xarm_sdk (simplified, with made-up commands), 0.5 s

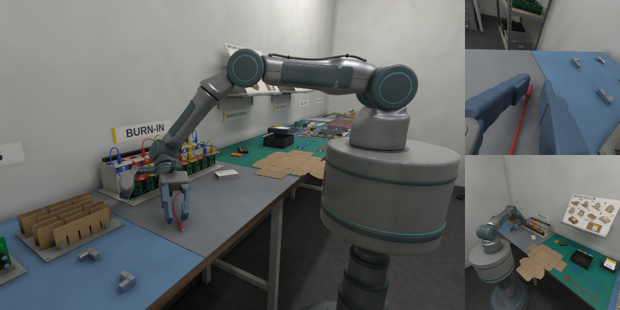R 456 463 835, -67 54 -50, 58 81 9, 24. Base. Camera -16 880 1177, 53 -80 -27, -83 -55 0
arm.set_servo_cartesian([456.2, 462.5, 834.7, 170.1, -59.2, 153.0])
arm.set_gripper_position(224)
base.move(0.0, 0.0, 0.0)

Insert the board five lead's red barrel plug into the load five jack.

arm.set_servo_cartesian([441.5, 456.9, 833.9, 170.4, -59.3, 150.8])
base.move(0.1, 0.1, 0.0)
